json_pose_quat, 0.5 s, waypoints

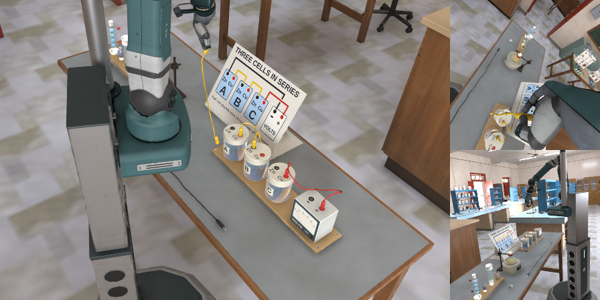R 257 305 489, 18 -39 -90, 1 92 -39, 1, tips 17 34 106, 18 56 109, 6 45 63. Base. Camera -8 -966 1293, 19 70 -69, 97 -22 5
{"arm": {"position": [0.257, 0.305, 0.489], "rotation": [0.090, -0.011, 0.976, -0.199], "gripper": 0.001, "thumb": [0.017, 0.034, 0.106], "index": [0.018, 0.056, 0.109], "middle": [0.006, 0.045, 0.063]}, "base": [0.000, 0.000, 0.000]}

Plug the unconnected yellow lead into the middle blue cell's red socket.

{"arm": {"position": [0.207, 0.377, 0.429], "rotation": [0.088, -0.102, 0.966, -0.220], "gripper": 0.000, "thumb": [0.019, 0.048, 0.099], "index": [0.021, 0.042, 0.100]}}
